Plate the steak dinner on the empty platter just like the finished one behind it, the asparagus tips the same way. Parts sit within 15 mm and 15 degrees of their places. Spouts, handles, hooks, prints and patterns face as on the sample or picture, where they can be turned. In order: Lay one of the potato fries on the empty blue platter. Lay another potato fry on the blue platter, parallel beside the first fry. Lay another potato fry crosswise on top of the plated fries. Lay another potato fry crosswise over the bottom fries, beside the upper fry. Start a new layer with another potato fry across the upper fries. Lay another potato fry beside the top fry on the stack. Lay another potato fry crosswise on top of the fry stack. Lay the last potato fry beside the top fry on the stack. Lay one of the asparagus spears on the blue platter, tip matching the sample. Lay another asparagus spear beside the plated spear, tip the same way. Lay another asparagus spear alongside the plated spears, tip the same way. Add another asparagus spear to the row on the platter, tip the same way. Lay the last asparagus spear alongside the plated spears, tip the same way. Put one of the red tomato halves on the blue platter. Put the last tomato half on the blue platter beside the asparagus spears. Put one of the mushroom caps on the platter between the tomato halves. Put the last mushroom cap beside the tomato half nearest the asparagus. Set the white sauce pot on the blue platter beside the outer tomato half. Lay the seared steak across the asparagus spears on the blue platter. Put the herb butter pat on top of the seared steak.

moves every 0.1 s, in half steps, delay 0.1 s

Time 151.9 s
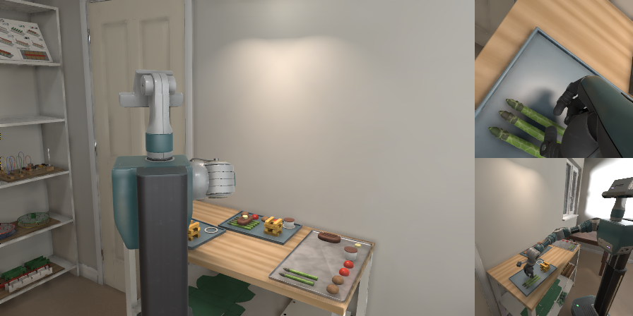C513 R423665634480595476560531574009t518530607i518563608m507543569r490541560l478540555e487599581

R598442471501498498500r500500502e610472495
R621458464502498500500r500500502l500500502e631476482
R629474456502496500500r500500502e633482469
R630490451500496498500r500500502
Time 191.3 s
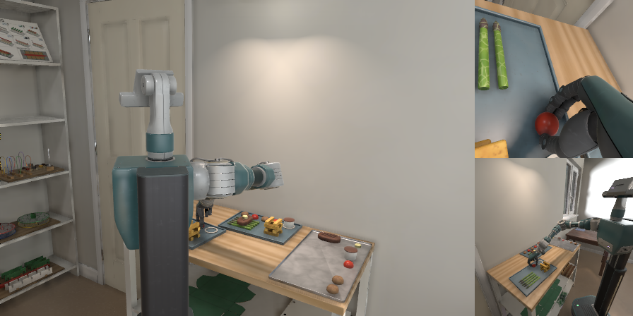C513 R462669637501600498474502597028t515525625i524567626m506566625r490541561l479540556e532589570

hold
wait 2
R500498498t501502500i500499500m500499500
R500496498t500499500i500499500m500499500
R500492498i500501500m500501500
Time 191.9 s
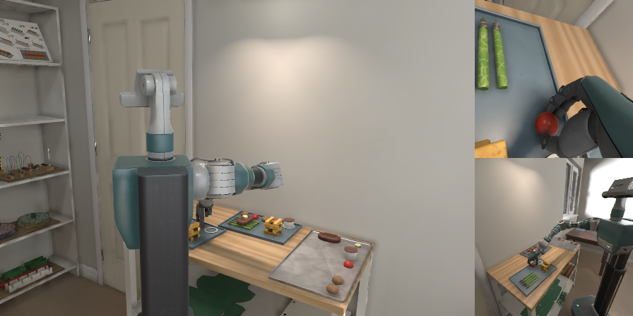C513 R462669637501600498474502597028t515524625i524567626m506566625r490541561l479540556e532589570

R499486496t500498500i500502500m500502500
R499476496t500498500i500503500m500503500
R501466496t500496500i500505500m500505500r500500501l500500501
R510452491500504500500t500492500i500509500m500509500r500500502l500500502
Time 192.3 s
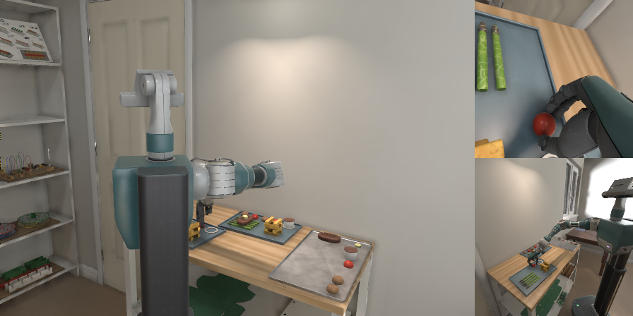C513 R462666637501600498474502597032t515522625i524570626m506569625r490541561l479540556e533588570

R527444482500508500500t500494499m500508500r500499503
R563452463498514500500r500499503l500500502
R596468445498520500500
R618486432500526500500r500500502l500499501e586478421
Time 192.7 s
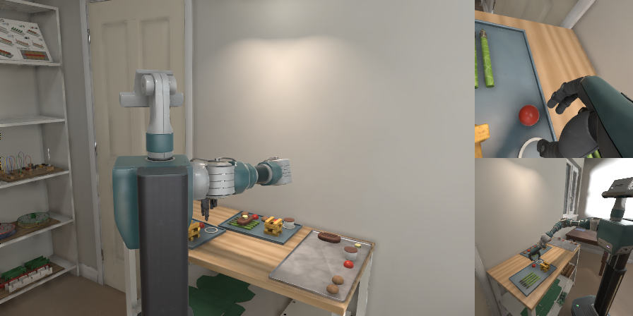C513 R470657633500600497481503598047t515516624i524578626m506577625r490540565l479540558e539584566

R621496429500528500500l500499501
R619502429498530500500
R620502431498534499500
R622500431498538499500l500500501
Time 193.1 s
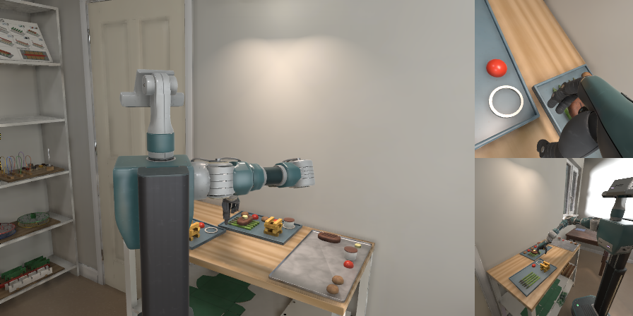C513 R495656619499600498501502600047t515516624i524578626m506577625r490540566l479539559e556580549

R622500431500538500500
R622500431500538500500
R620500433500540500500
R618500434498540499500
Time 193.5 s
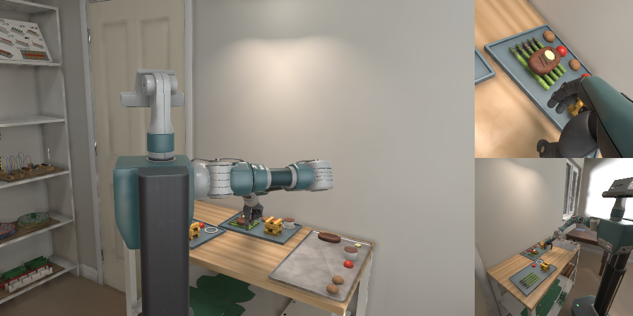C513 R520656606499600498527502596047t515516624i524578626m506577625r490540566l478539560e567577529

R616500434498540499500
R614500435498540500500e515484412
R617500436500540500500
R619500436500540500500
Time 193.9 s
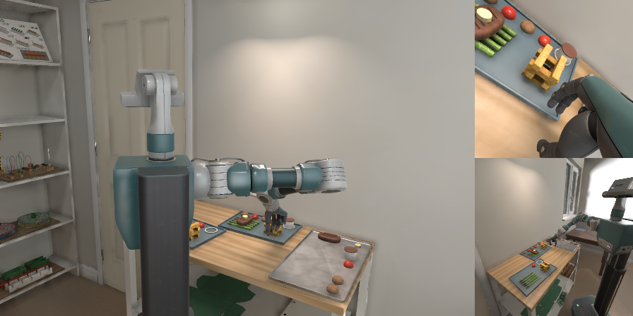C513 R543656593498600498553503585047t515516624i524578626m506577625r490540566l478539560e571572510

R620500433500540498500
R620500431500540500500
R622500431500538500500
R622500433500536500500e492488438
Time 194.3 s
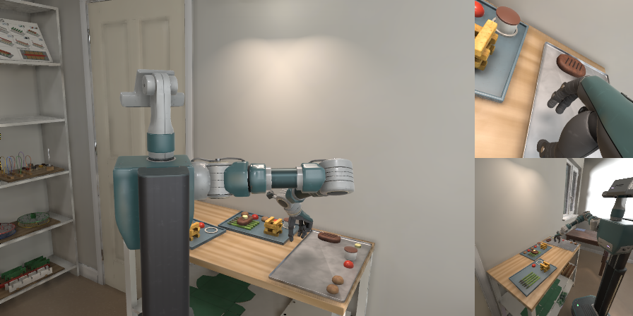C513 R568656580498600498574503567047t515516624i524578626m506577625r490540566l478539560e571568494

R622500433500536500500
R622500433500534500500
R622500433500530498500
R615506438500524498500
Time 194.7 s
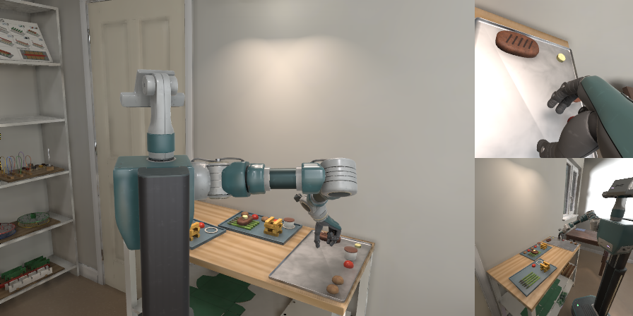C513 R593656566497600499588503547047t515516624i524578626m506577625r490540566l478539560e569565483

R600514446500520500500e498502492
R571526461500514500500
R540532478500510498500
R513524493
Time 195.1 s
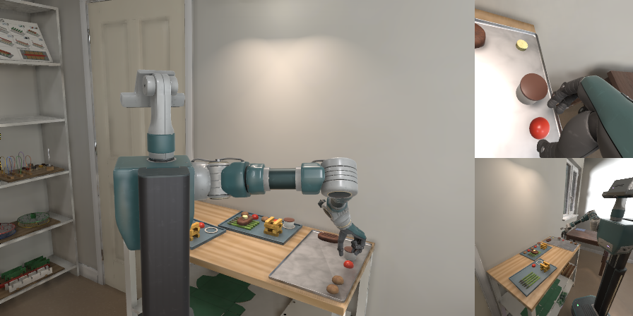C513 R611660556497600499593503536047t515516624i524578626m506577625r490540566l478539560e569564479

hold
hold
R496498501500500500500
hold
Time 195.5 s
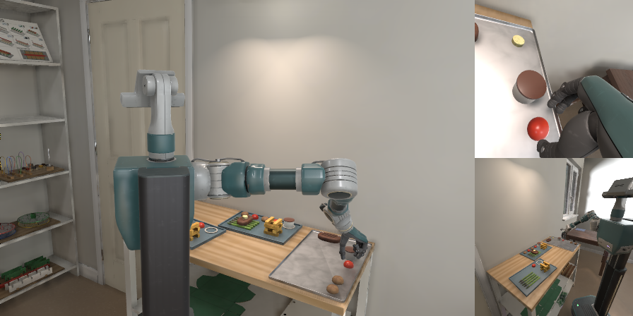C513 R612662556498600499594502535047t515516624i524578626m506577625r490540566l478539560e569565481

hold
R498502500
R498506500
R496510501
R496512501
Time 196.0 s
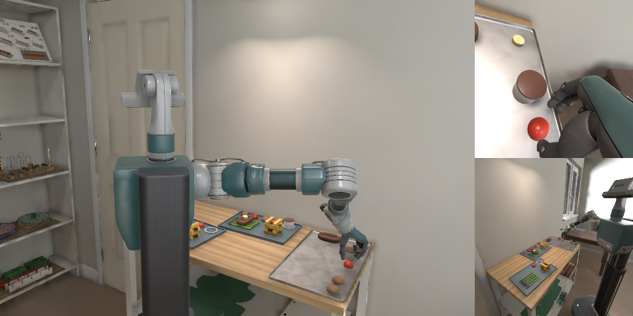C513 R612662556498600499594503535047t515516624i524578626m506577625r490540566l478539560e569565481

R496510501
R498510500
R498512499
R498512499
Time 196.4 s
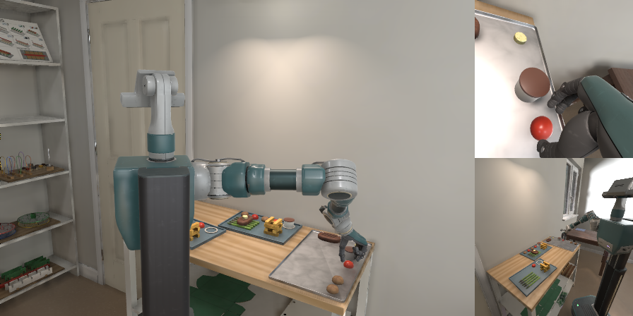C513 R612665556498600499594503535047t515516624i524578626m506577625r490540566l478539560e570566482

R498510500
R498510500
R498512500
R496512499
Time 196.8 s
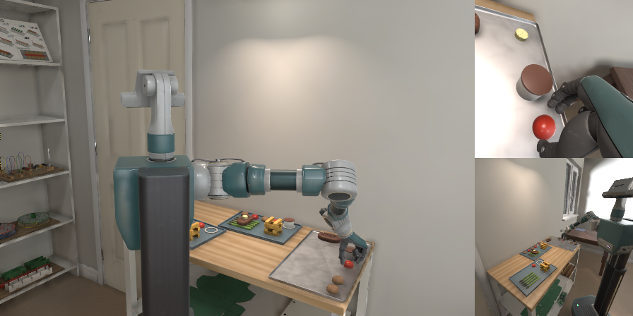C513 R612667556498600499594503535047t515516624i524578626m506577625r490540566l478539560e570567483

R498510499
R500510498
R501510498
R498498499
